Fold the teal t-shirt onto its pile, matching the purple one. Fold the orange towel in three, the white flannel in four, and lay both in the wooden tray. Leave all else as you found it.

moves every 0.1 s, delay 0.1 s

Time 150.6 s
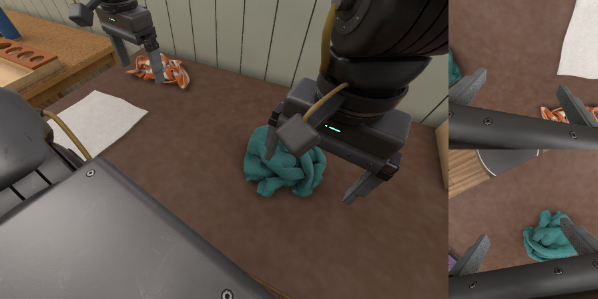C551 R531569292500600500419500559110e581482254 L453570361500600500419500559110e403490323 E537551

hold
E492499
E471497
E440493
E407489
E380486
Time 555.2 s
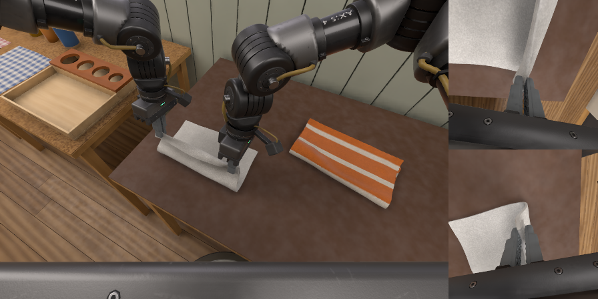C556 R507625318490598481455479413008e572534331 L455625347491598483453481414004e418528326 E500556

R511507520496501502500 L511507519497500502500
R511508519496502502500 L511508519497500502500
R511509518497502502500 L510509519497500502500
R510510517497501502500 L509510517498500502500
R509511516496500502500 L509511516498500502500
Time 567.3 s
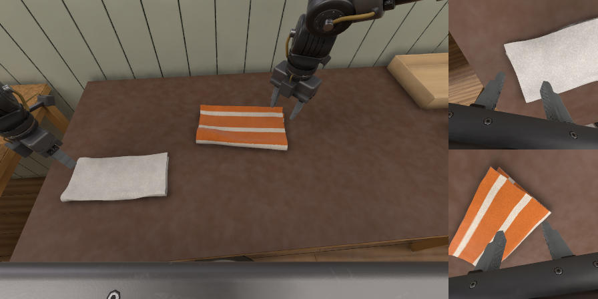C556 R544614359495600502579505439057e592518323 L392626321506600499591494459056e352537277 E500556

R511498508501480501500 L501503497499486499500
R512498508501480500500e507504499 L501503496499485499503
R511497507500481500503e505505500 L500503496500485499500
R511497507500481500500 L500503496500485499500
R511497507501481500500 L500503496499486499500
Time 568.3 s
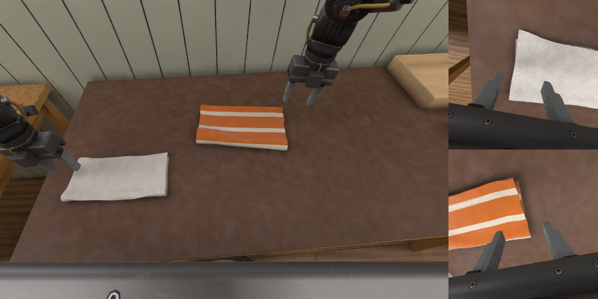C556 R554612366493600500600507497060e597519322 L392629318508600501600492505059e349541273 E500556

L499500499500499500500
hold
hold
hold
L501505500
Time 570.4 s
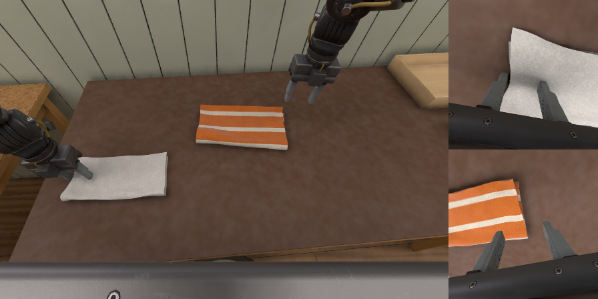C556 R555611367493600500600507499060e597519322 L395643318510600501599490507046e350548277 E500556

L502501499
L502501499500500498494
L503501500500500498500
L503501500500500498494
L503501500500500498500
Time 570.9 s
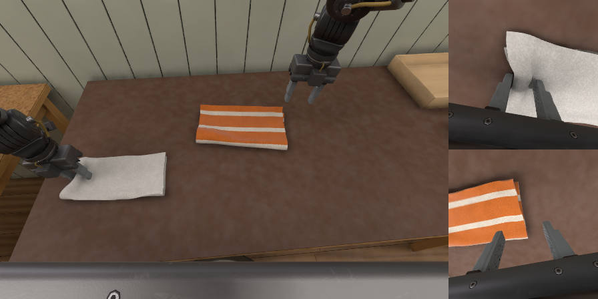C556 R555611367493600500600507499060e597519322 L396643318513599501599487507028e350548277 E500556

L502501500500500497494
L502501500500500496500
L502501500500500496494
L502501500500500495500
L502501500501500495493
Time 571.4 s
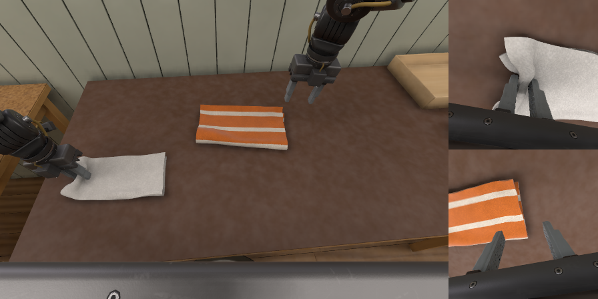C556 R555611367493600500600507499060e597519322 L397643318520598501598480507018e349549274 E500556

L502501500500500496500
L502502499500500497500
hold
hold
L500501499
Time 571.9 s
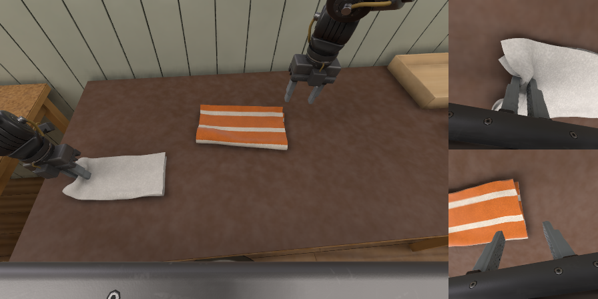C556 R555611367493600500600507499060e597519322 L398643318524597502597476507013e348550272 E500556

L500501499500500500495
hold
L500502499499500500495
hold
L500502499500500500495
L500502499500500500495
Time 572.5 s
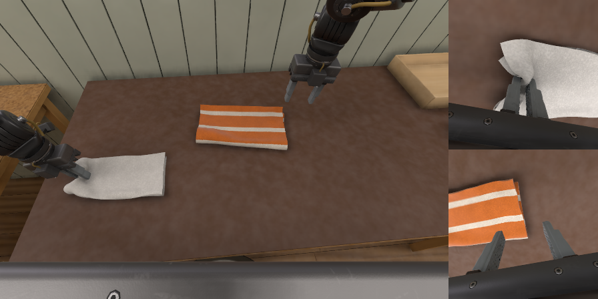C556 R555611367493600500600507499060e597519322 L398643318524597502597476507009e348550272 E500556

hold
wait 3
L500498499499500502500
L501493499499500504500
L503487500500500506500
L505484500500500506500
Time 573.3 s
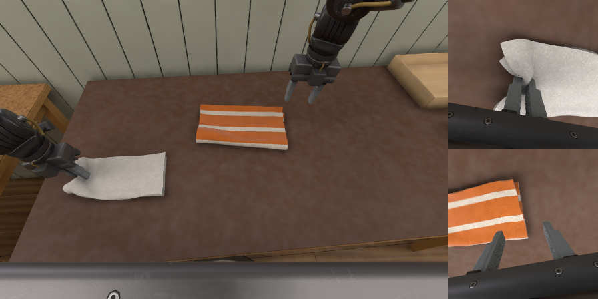C556 R555611367493600500600507499060e597519321 L399641318521598501597479507008e349549273 E500556

L507483500499500507500
L508483500499500507500
R500500500 L509484501499500508500
L511486501499500508500
L512488501500500507500e514484522
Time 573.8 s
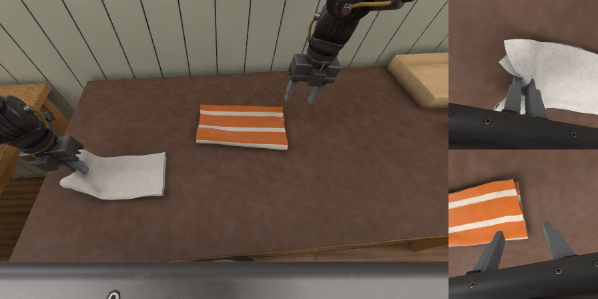C556 R555611367493600500600507499060e597519321 L402632318509600501599491507008e354543282 E500556

L511490501500500506500
L509493500499500505500
L506496500499500504500
L503497500
L501499500
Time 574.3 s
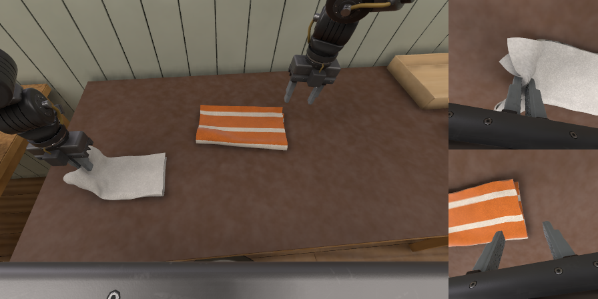C556 R555612367493600500600507499060e597519322 L407629319500600500600500507008e359538289 E500556

hold
hold
L504497500500500502500
L509494500500500505500e516486517
L514492501500500508500e527478527
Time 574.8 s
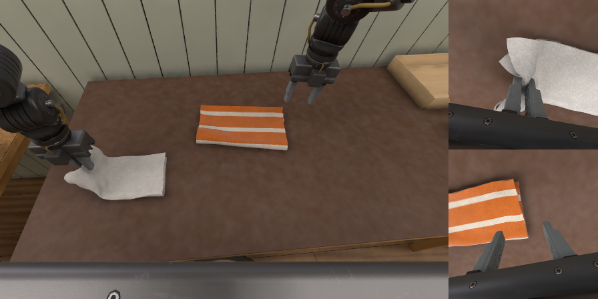C556 R555612367493600500600507499060e597519322 L409628319497600500600503507008e362536293 E500556

L518491501499500510500e534477533
L520492501499500511500e542477536
L519493500499500511500e544475533
L518495500499500511500e546479531
L518497500499500511500e549487530
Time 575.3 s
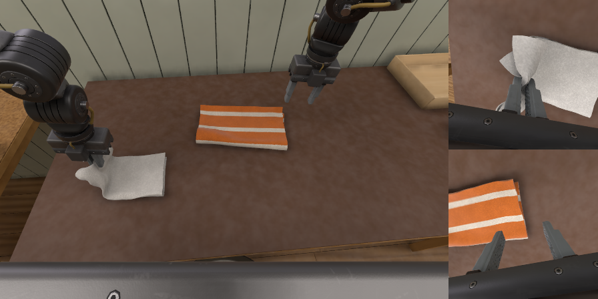C556 R555612367493600500600507499060e597519322 L418624319479598499598521507008e382525309 E500556

L519499501499500511500e553488528
L520501501499500511500e557488525
L520502501499500511500e559491522
L520504500499500512500e560494520
L519505500500500511500e561498516
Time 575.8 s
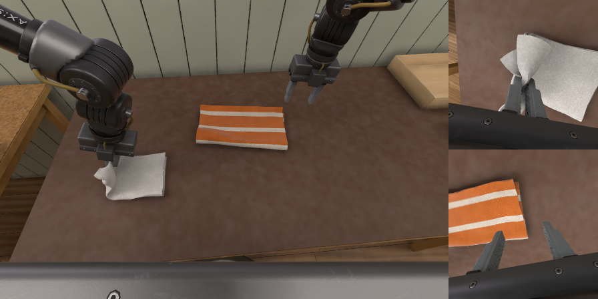C556 R555612367493600500600507499060e597519321 L426624320463593497592538507007e404520320 E500556

L519506500500500511500e558504513
L518507501499500511500e555509510
L517508501499500512500e556510507
L517508501499500512500e558508503
L516509501499500512500e552513502
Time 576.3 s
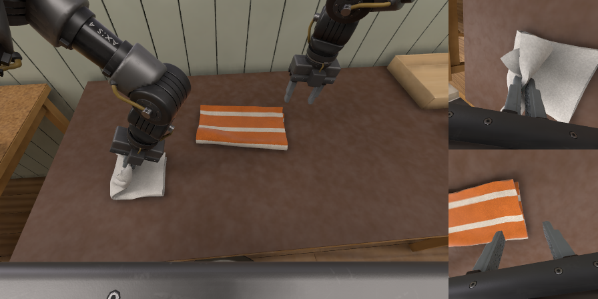C556 R555612367493600500600507499060e597519321 L437629320443582496582557506007e440523327 E500556

L516510501499501511500e548518500
L515512501500501511500e544523499
L513512500500500510500
L511511500500500509500
L508508500500500507500
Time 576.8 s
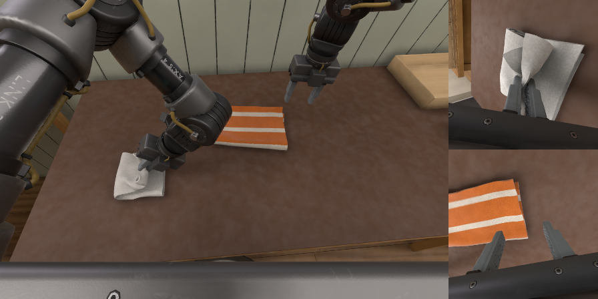C556 R555612367493600500600507499060e597519321 L444634321429570495570571505007e460534326 E500556

L506507500500500505500
L503503500500500503500
L501501500
hold
hold
L500500500500500499505
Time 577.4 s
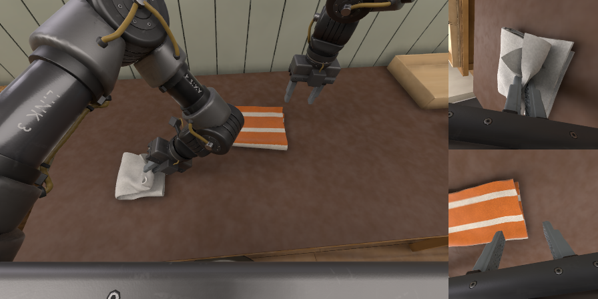C556 R555612367493600500600507499060e597519322 L445636321426567495567574505007e465538326 E500556

L500499500500500498520
L501498500500500497500
L502498500500500497517
L502498500500500497500
L501498500500500498506
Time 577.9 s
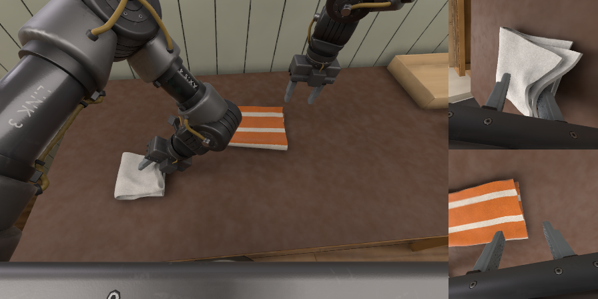C556 R555612367493600500600507499060e597519322 L446635321429570495570571505040e463535326 E500556

L500499500500500498500
hold
L500500500500500499500
hold
hold
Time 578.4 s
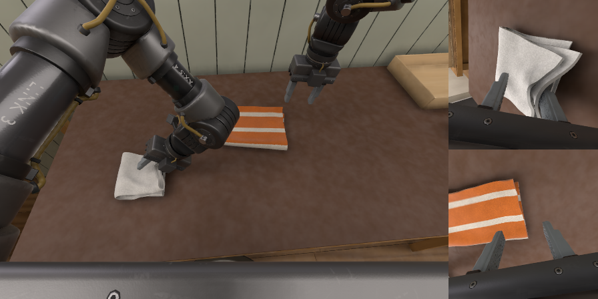C556 R555612367493600500600507499060e597519322 L446635321431572495572570505046e461534326 E500556

R499501499 L509499500500500497500
R497503499500500500503 L518498501500500493500
R496506499 L526496503501500489500
R495507500501501501500 L528493504501500487504
R495506500 L526489505501500485500
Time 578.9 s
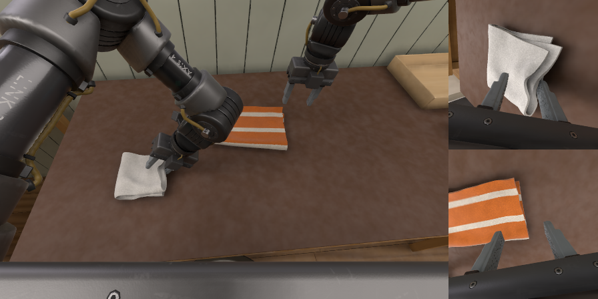C556 R553614366492600500600508498063e596521322 L456633322441580496580559506046e459530326 E500556

R495505499500501501500 L522484507501500484507
R495505499 L518481508501500484500
R495506499500501501500 L516481510501500485500
R495506500 L514485514500501485500
R496506500 L513489520500502485504e470487498
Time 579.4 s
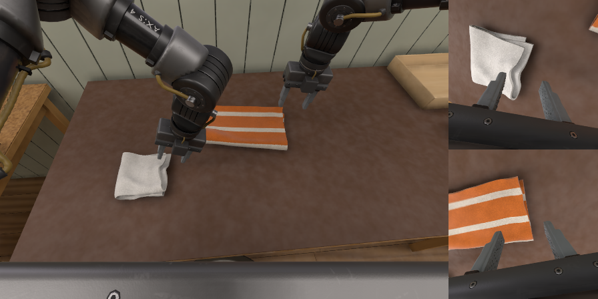C556 R551617366491600501600509496063e596523323 L465625327464593498593536506053e444519325 E500556

R496506500 L512491527500502485500
R495506499500501501503 L510492531501502486500
R495507499 L510493534501502486500
R496506499500501501500 L511494536500502486504
R496506500 L512496536500503486500
